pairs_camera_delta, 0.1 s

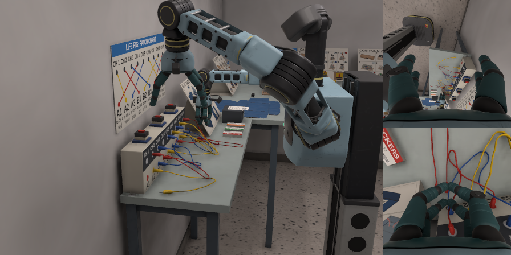R 59 -25 1916, 2 96 27, -39 25 -89, 0, tips 18 -5 131, 19 8 131, -19 6 131, -19 -7 131. L -33 -76 1052, 1 88 48, -100 -1 4, 112, tips 19 66 131, 19 -66 131, -19 -66 131, -19 66 131. Base. Camera 638, -1 -96 -29

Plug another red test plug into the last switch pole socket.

R: position x=+3 y=+50 z=+25 rotation rx=+0.6 ry=+0.2 rz=+0.0 thumb thumb_x=+0 thumb_y=-2 thumb_z=-1 index index_x=+0 index_y=+0 index_z=-1 middle middle_x=+0 middle_y=+0 middle_z=-1 ring ring_x=+0 ring_y=+0 ring_z=-1 | L: position x=+0 y=+0 z=+0
